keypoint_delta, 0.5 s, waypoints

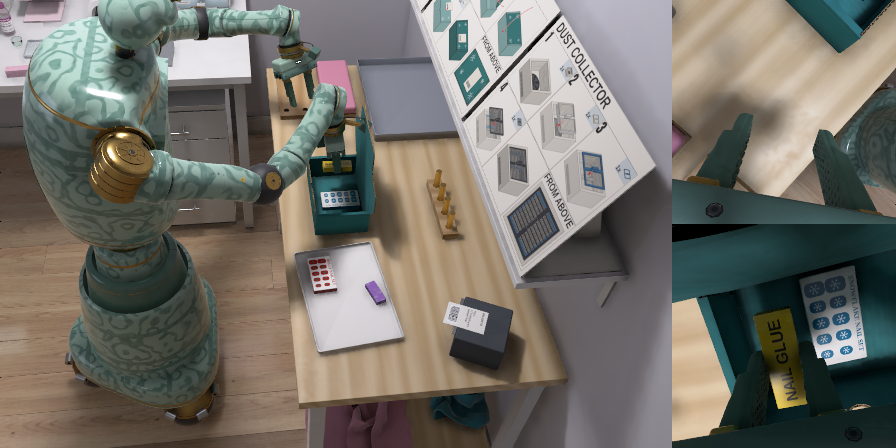R 57 1257 1340, 13 99 1, 11 0 -99, 25. L -39 1195 1529, 23 93 -30, -79 0 -61, 50. Base. Camera 1348, 3 74 67, 100 -4 0

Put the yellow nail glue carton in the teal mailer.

R503567503503500496502501505 L500500500 B500500500
